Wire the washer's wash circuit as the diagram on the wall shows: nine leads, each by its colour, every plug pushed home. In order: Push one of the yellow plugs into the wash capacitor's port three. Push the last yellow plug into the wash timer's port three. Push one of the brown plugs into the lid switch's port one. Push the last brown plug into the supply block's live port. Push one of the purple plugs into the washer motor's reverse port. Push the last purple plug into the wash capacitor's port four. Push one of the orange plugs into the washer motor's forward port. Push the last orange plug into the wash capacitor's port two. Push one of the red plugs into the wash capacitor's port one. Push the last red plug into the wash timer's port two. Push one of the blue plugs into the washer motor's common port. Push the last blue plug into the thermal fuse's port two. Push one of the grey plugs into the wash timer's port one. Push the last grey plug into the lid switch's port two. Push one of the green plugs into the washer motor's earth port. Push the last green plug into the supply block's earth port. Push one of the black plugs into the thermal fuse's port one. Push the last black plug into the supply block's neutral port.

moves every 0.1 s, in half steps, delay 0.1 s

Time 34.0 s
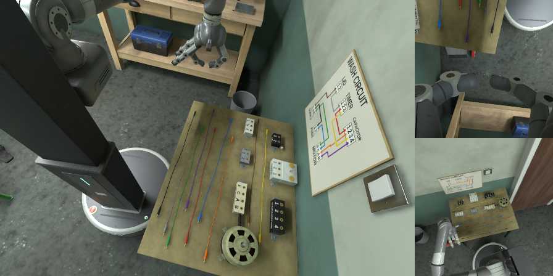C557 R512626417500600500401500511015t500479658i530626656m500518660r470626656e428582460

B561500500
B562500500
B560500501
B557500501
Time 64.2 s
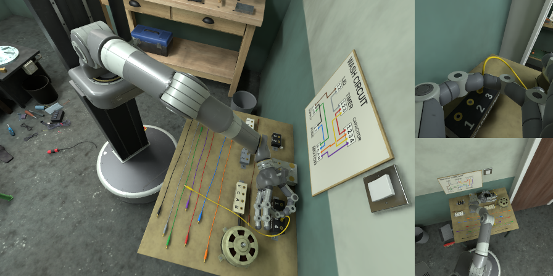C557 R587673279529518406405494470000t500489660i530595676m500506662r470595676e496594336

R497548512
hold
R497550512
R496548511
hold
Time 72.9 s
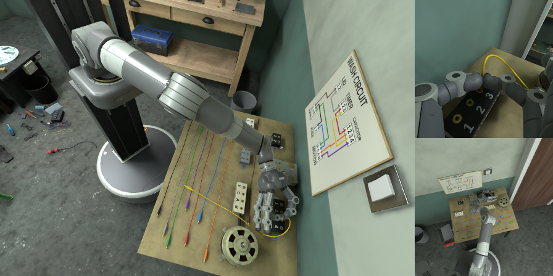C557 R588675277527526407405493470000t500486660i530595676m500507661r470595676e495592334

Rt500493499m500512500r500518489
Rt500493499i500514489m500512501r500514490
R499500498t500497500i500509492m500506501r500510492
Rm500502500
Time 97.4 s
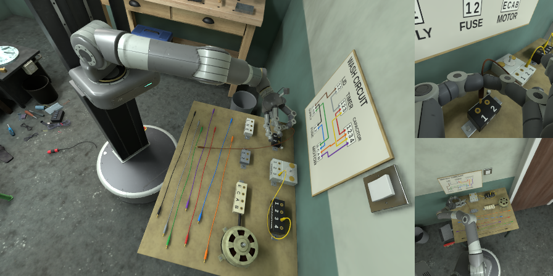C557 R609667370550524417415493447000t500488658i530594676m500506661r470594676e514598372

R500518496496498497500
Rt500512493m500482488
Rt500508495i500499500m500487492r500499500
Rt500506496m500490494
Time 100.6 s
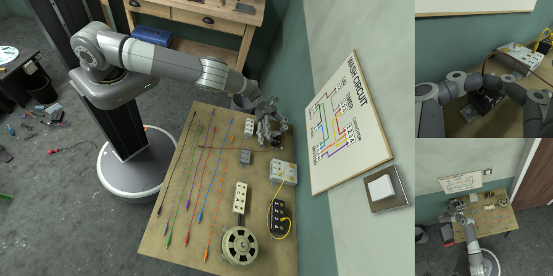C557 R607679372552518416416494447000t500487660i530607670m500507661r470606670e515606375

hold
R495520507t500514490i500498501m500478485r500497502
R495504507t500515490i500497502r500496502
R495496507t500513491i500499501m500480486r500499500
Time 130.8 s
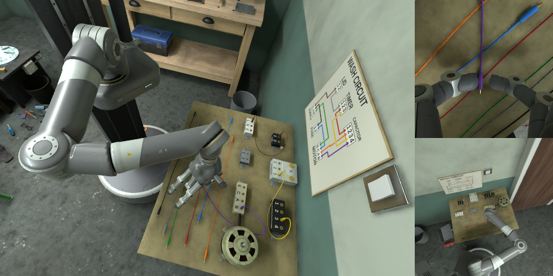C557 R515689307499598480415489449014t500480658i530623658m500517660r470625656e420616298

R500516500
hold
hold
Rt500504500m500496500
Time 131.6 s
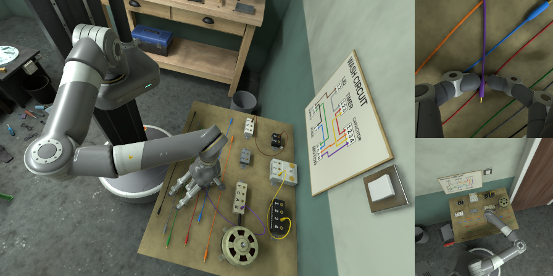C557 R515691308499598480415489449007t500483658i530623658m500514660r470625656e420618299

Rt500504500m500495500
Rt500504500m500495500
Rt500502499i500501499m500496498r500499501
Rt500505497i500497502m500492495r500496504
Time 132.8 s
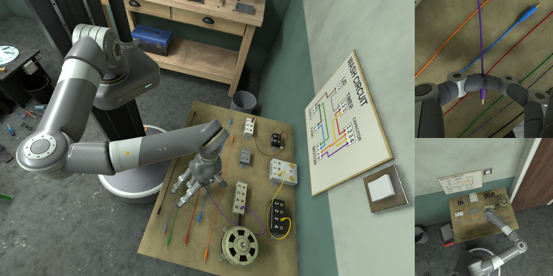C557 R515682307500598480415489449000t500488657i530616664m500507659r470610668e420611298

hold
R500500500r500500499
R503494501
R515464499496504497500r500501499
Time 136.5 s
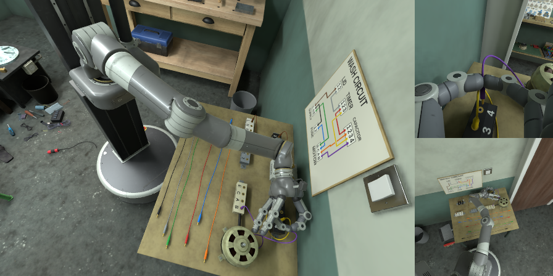C557 R588668266502521402400493497000t500488657i530614666m500507659r470613666e495614335

R503528496i500505496r500502499
R499522494r500501500
R498512496
R496508502
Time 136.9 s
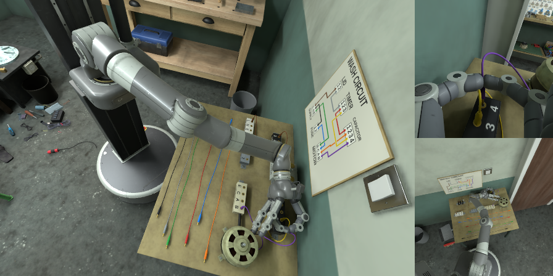C557 R588673265502521402400492497000t500488657i530616665m500507659r470614666e497619338

R494504510
R492504520
R493504526
R495508527r500501499
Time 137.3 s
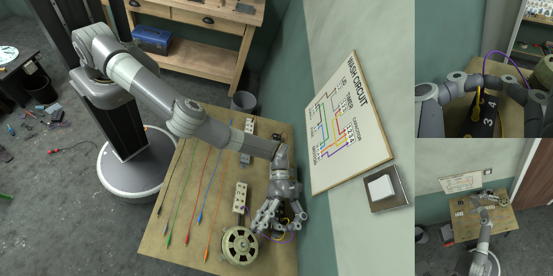C557 R587673268502520402400493496000t500488658i530616664m500508660r470614666e496617336

R500512522t500503498
R502510513
R502510508t500505497i500502498m500494497r500499500
hold
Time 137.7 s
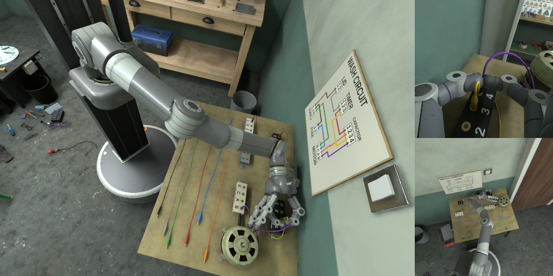C557 R586674270502520402400493496000t500487659i530616664m500508660r470614665e496618336

Ri500501499m500492496r500497502
Rt500506496
R502512508t500507496i500502498m500491495r500497502
R502518508m500490495
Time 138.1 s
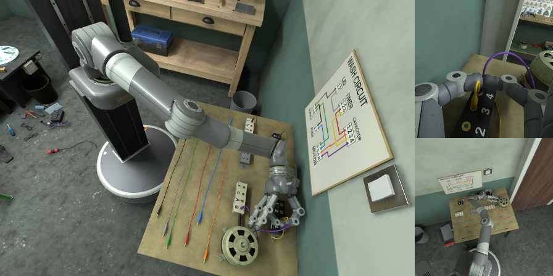C557 R586674270502520402400493496000t500487659i530614666m500507660r470612667e496618336

R504524509t500508495m500489494
R505532511503498501500
R502538508t500509495m500488493r500500501
R499536507t500509494i500505496m500487492r500499501
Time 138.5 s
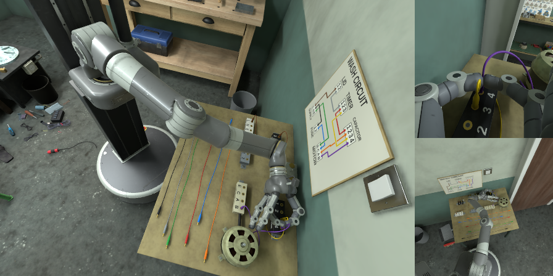C557 R587675271503519402400493496000t500487659i530610669m500508660r470610668e496619337

Rt500510494m500486491
hold
Rt500511493i500504497m500484490r500498501
R501528511
R501514511t500512492i500503498m500483489r500496502
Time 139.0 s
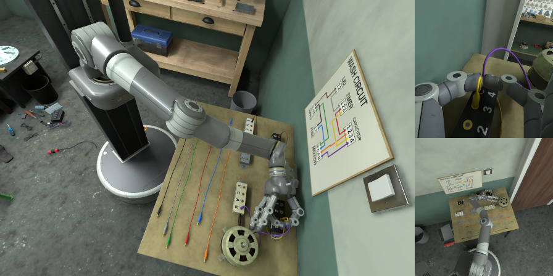C557 R587675270503519402400493496000t500487659i530610669m500508660r470608670e496619337

R501500511i500505497
R500496509503500501500t500507494i500505496m500489492r500502499
R501496511t500499497i500509493m500501497r500512492
Rt500493498i500509492m500510499r500516489
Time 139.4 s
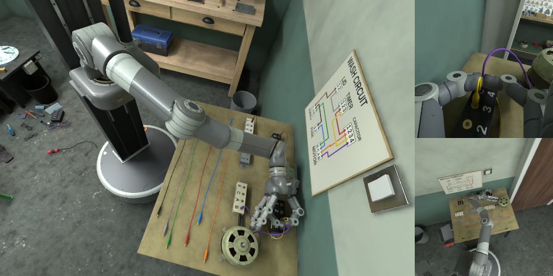C557 R587675270502521402400493496000t500487659i530613667m500507660r470607670e496618336

Rt500492499i500508493m500512500r500515489
Rt500493499i500505496r500510492
R500500500t500495500i500505496m500505501
Rt500499500m500501500
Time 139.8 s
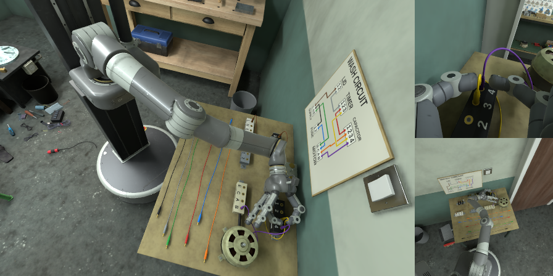C557 R587675272503521402400493496015t500480658i530618663m500518660r470623659e496618336

R498496501t500501500i500505496m500499500
R498482519504500500500i500504496e494490487
R498464537509502500500i500503497e489476483
R495444549516502501500i500503497
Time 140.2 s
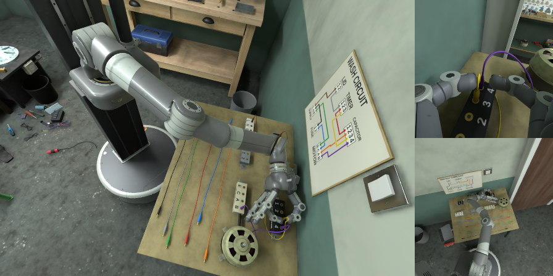C557 R587672275503523403400493495015t500479658i530622659m500518660r470624657e495617335

R490436558523504502500i500504496r500501499
R479450570530506501500t500501500
R470470586534506501500
R467480592536508500500i500505496
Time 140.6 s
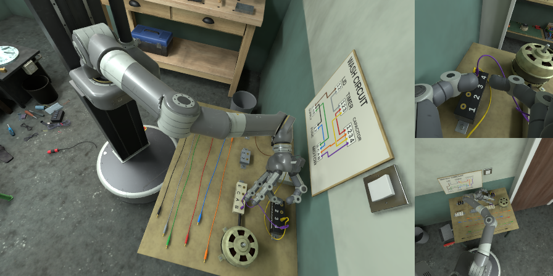C557 R583661289501541409400493496014t500480658i530622660m500517660r470624657e491606329

R466482594536508500500e488472488
R467486596536508500500i500503497e489470492
R466490594534508501500e495462498
R466496594532510502500e496464502
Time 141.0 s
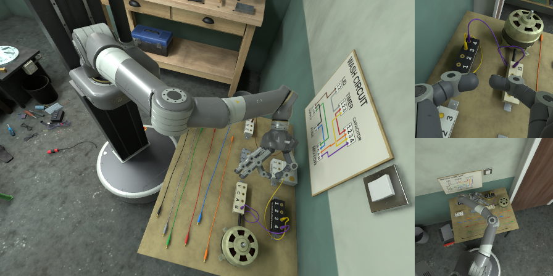C557 R575658311498563423400495498014t500480658i530625656m500517660r470625657e488598326

R465502593531510500500e500464504
R465510593530510501500e500472504
R465514593527510500500e503482505
R468522594522508500500e503484507
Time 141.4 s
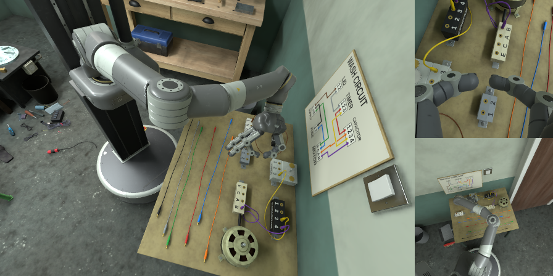C557 R567659331494578438400495503014t500480658i530625657m500517660r470625657e487591326

R467528592521508501500e506492508
R467534592520510499500e509500509
R469540591517510498500e512506510
R468542589515510499500e515512513
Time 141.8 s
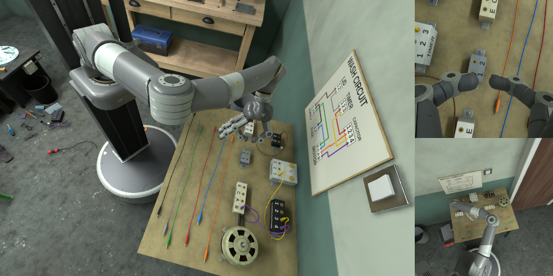C557 R560665352492586450400495508014t500480658i530625657m500517660r470625657e488588327

R467542592518510500500e515514513
R468540589517508498500e515518513
R470536581514508497500e511518508
R481522552e507514505
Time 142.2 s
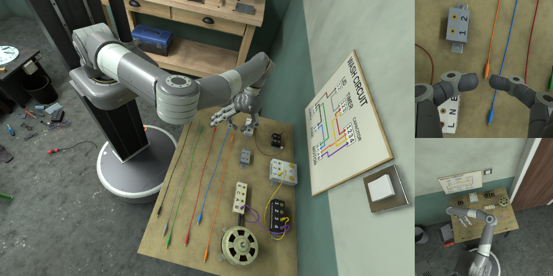C557 R553674372490591461401495514014t500480658i530625657m500517660r470625657e491591330

Re504506503
R500502500503500501500
hold
R499504494503500501500
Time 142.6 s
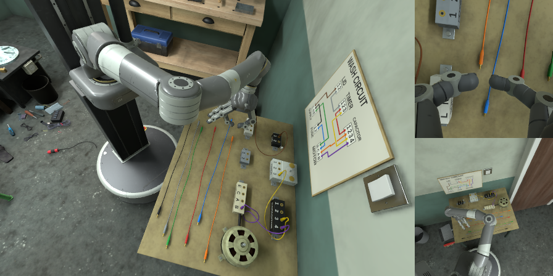C557 R551676376489593464401495516014t500480658i530625657m500517660r470625657e492593331

R493524468516502501500
R488546444530504503500e435578429
R489552441530502503500e435584438
R493548459522502500500e449568460
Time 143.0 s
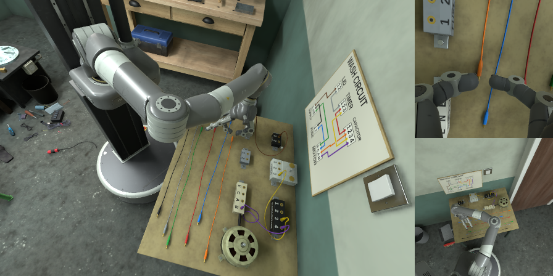C557 R549683368487597478402491516014t500480658i530625656m500517660r470625657e485602323

R497542484e474552484
R497534495502500499500
R499520498
hold
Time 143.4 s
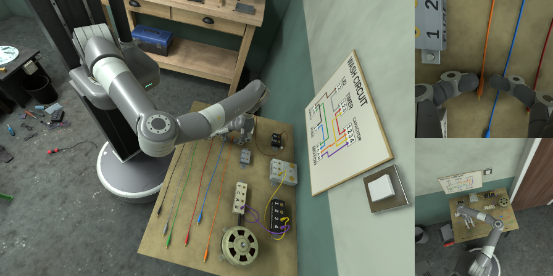C557 R549692365487598485402490516013t500481657i530625656m500517660r470625657e478613318

hold
Rt500503501m500496500
Rt500504501m500495500
Rm500495500
Rt500503501m500495500
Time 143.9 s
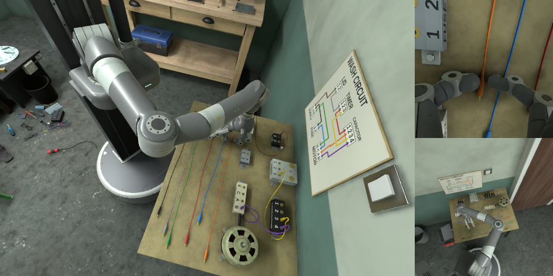C557 R549692365487598485402490516009t500483657i530625656m500515660r470625657e478614318

Rt500503501m500495500
Rt500503501m500495500
Rt500503501m500496500
R498504501t500501499i500499501m500496498r500499501
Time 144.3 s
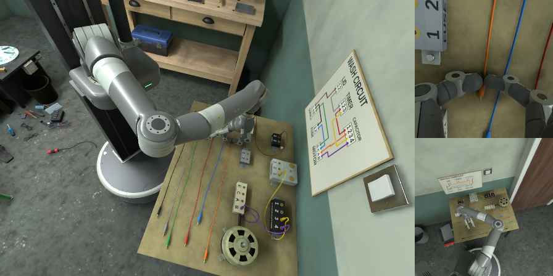C557 R549692365487598485402490516001t500486658i530625656m500510660r470625657e478614318

Rt500505496i500494506m500490493r500494505
Rt500509494i500493506m500484489r500493506
R498500501t500510494i500493506m500483489r500493506
R500488500t500508496i500492506m500487492r500492506
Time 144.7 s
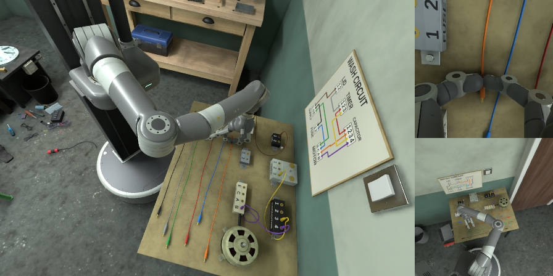C557 R549692365487598485402490516000t500487656i530621660m500507659r470621660e478614318

R500474500t500506498i500492506m500490495r500492506
R500456500t500504499i500492506m500493497r500492506e504470500
R500448500t500502500i500495503m500496499r500494504e498466496
R500466500i500499500r500499501
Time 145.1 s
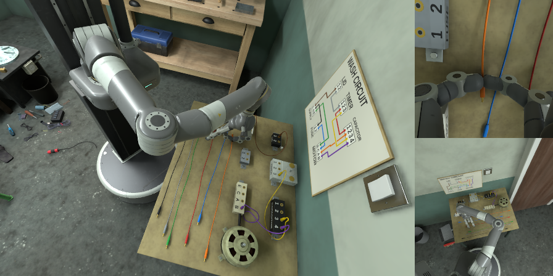C557 R549687365487598485402490516000t500488657i530612667m500507659r470612667e478610318

R500488500i500502498m500495498r500502498
Ri500504497r500505497
hold
Rt500503498i500503498r500503498
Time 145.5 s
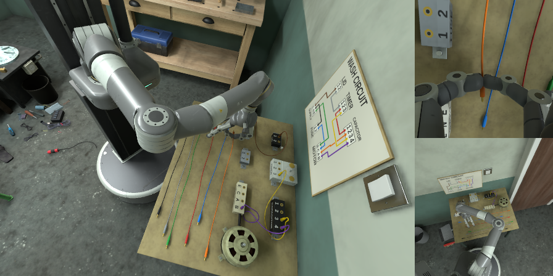C557 R549682365487598485402490516000t500487658i530612666m500507660r470613666e478606317

Rr500503498
Ri500502499r500504497
R501498502r500502498
Rr500503498
hold
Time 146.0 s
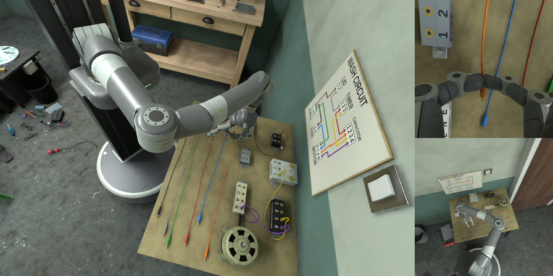C557 R549682365487598485402490516000t500487658i530615665m500507660r470617664e478606318

Rr500499500
Rr500499501
R498480496498500501500
R495442494492498502500r500498501e504444505
R488420490483496502500r500501499e507422510
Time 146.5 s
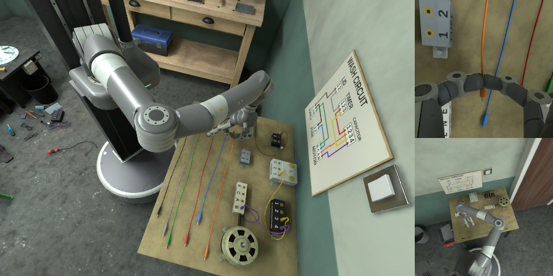C557 R549680365487598484402489516000t500487658i530615665m500507660r470618663e478604318

R481426485473494504500e512408521
R478436477467492505500r500499500e514406529
R475440476465492506500e512410534
R476438478465494506500e509410538
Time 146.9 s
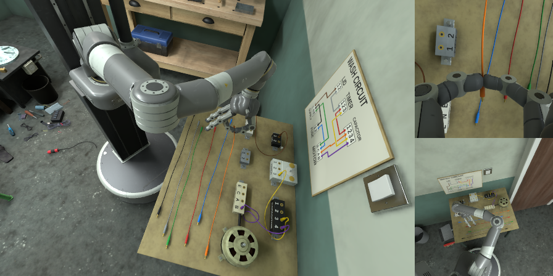C557 R545664361486593466401491513000t500487658i530615665m500507660r470618663e480585321

R476438478465494506500e508412543
R478438477465494506500e504416545
R477438476464494504500e500420547
R475438476464492504500e498422550
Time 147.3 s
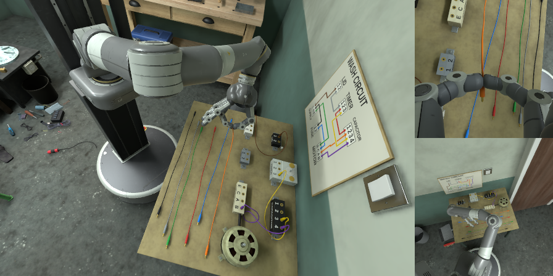C557 R540650355486580442401491511000t500487658i530615665m500507660r470615664e481566330

R476438478464492504500e494416561
R478438477466494503500e491414569
R476438478466494503500e488418572
R475438476465494501500e486428571
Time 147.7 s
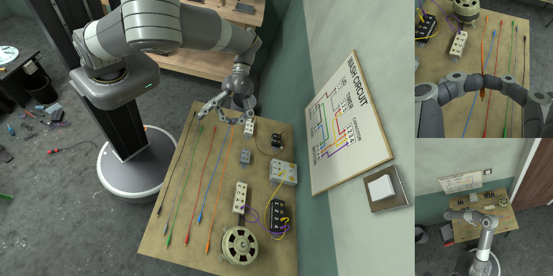C557 R535636350489562422401491507000t500487658i530615665m500507660r470615664e479548342

R475438476465494501500e482438564
R475434476470496501500e475440563
R474430475474496501500
R471424472479496502500
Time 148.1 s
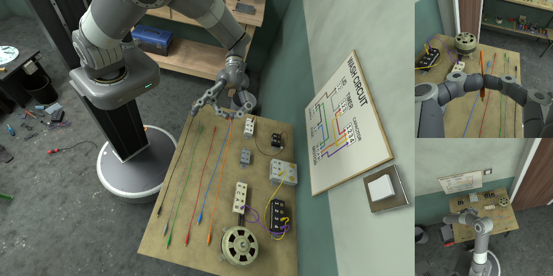C557 R529619343493538408400492504000t500487658i530615665m500507660r470615664e472530359

R469420468482498500500e443454519
R469414468487498500500e430456512
R466412467e417454512
R464412466496500500500e410452526
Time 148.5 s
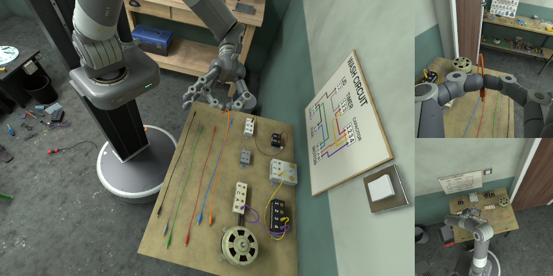C557 R522600336496527404400492502000t500487658i530615665m500507660r470615664e456520362

R466418467e410450553
R473432473e420456572
R479454475e438470561
R486484476500498500500e463486529
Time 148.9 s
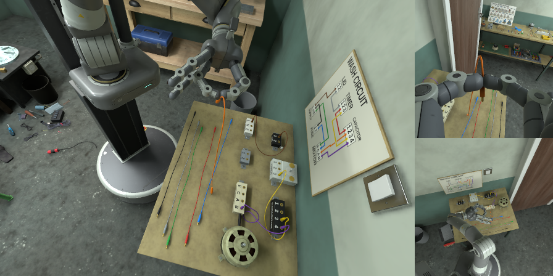C557 R516585330496526404400492502000t500487658i530615665m500507660r470615664e441512371

R496524478502496499500e497502486
R505558482e530516452
R515582481500496500500e554530432
R525590479502494499500e564542425
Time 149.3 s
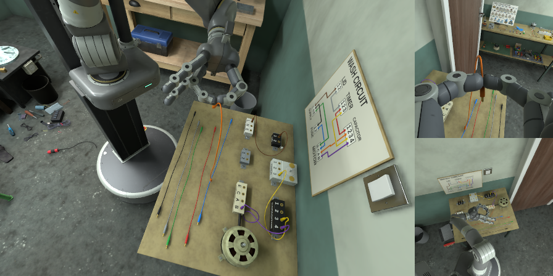C557 R514589325498527404400493500000t500487658i530615665m500507660r470615664e440512370

R533592473502492499500e565550424
R539590466503492501500e562556426
R548588461504492500500e557562426
R552584457506492499500e549568427
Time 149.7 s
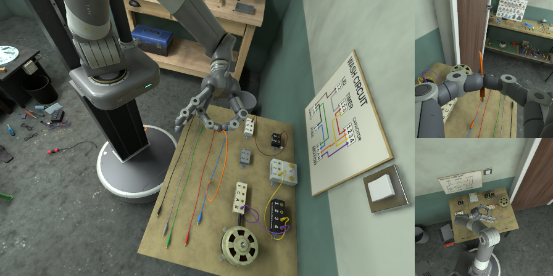C557 R522609319502528404400492495000t500487658i530615665m500507660r470615664e455523354

R552584455506490499500e542572431
R553584454504490500500e537576433
R553584454504490500500e534580437
R553584454504490500500e527580440
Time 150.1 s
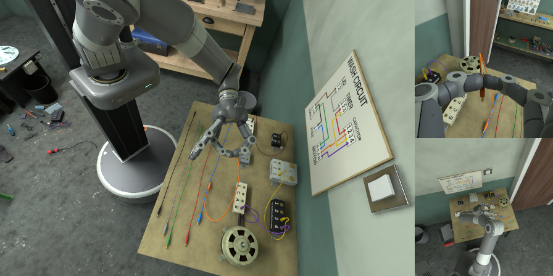C557 R535631308508532406401492489000t500487658i530615665m500507660r470615664e468544335

R553584454506490499500e522582445
R553584454504490500500e519584453
R552580455499490498500e522584463
R546576458496490497500e524580473
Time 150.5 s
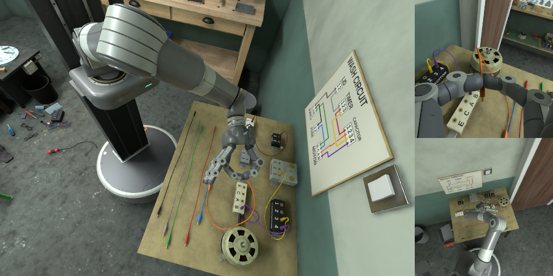C557 R547650298514534407402492483000t500487658i530615665m500507660r470615664e474563326

R538572464492492497500e528574484
R526568472488494497500e530572492
R515562481487496495500e528566498
R506552486487498495500
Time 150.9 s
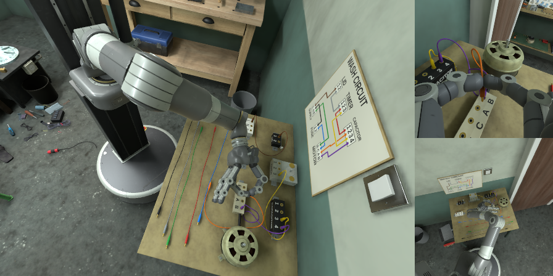C557 R555666291518527405403492479000t500487658i530615665m500507660r470615664e482579324

R502528490492498497500
hold
hold
hold
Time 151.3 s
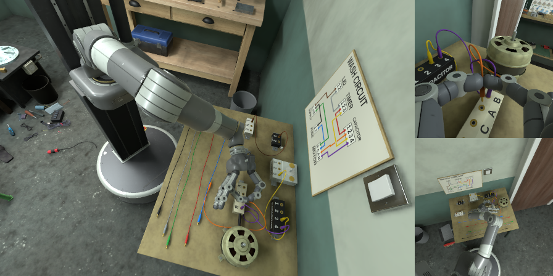C557 R555672290519522404403493479000t500487658i530615665m500507660r470615664e483583325

hold
R498502501
R500510504
R501520506
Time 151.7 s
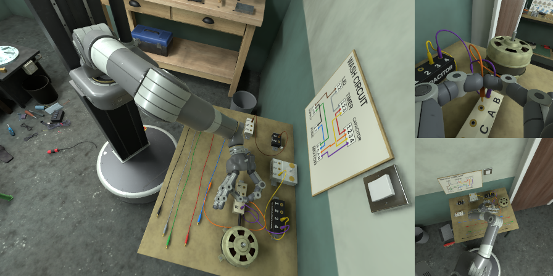C557 R555672290519522404403493479000t500487658i530615665m500507660r470615664e483583324

R500522500
R499520494
R497514495
R498506501
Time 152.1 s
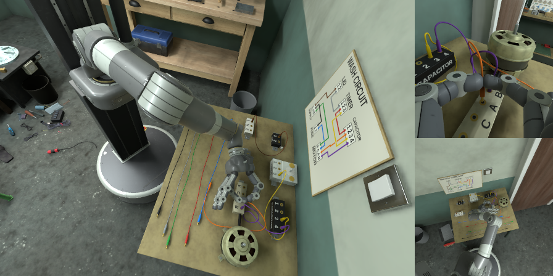C557 R555676290519522404403493479000t500487658i530615665m500507660r470615664e485587325

R494502512
R489504519
R488506521e503506501
R489508523
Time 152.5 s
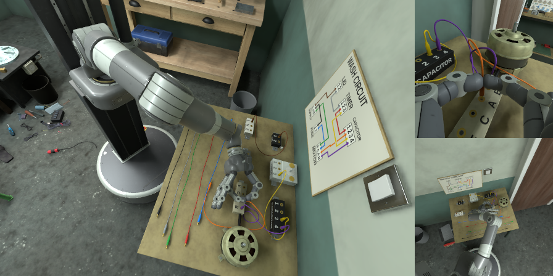C557 R554677292520522404403493478000t500487658i530615665m500507660r470615664e485586325

R494508514
R497510508
Rt500505497i500499500m500494496r500500501
Ri500498501m500493496r500499501
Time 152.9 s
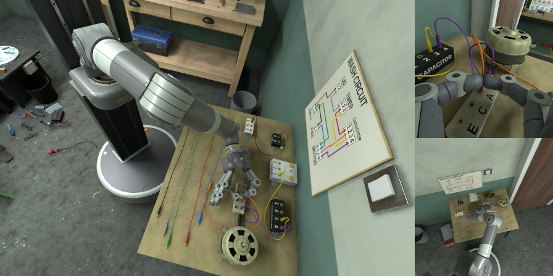C557 R553677294520521404403493479000t500486659i530615665m500507660r470615664e486587326

Rt500506497i500498502r500497502
Ri500497502m500492495r500496503
R497512504t500507496m500491495r500497502
R497516504i500499500m500490494
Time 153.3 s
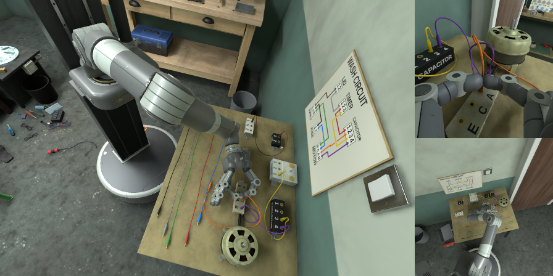C557 R553677294520521404403493479000t500487659i530614666m500507660r470612666e486587326

R497524504i500499500m500489494
R497532504t500508495m500489493
R497536504i500498501m500488493r500499501
R496530506t500509495i500499501m500487492
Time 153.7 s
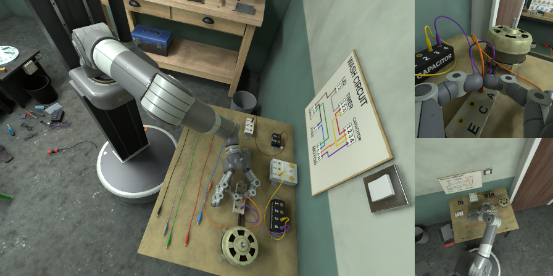C557 R553678294520521404403494479000t500487659i530610667m500507660r470610668e486589326

R495530509
Rt500510494i500498502m500485491r500498501
hold
R495526509t500511493i500497502m500483489r500497501
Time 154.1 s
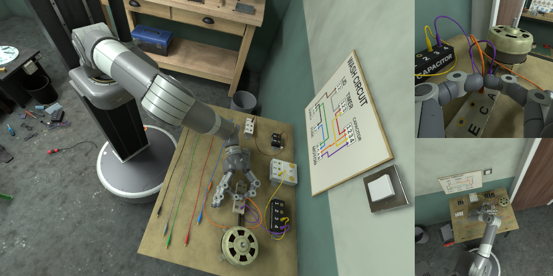C557 R554678294520520404403494479000t500487659i530609669m500508661r470609669e487589326

R495512509i500496502r500497502
R495498509r500497502
R496494506t500507494i500503498m500489492r500503498e493494495
Rt500499497i500513491m500501497r500512492e496500495
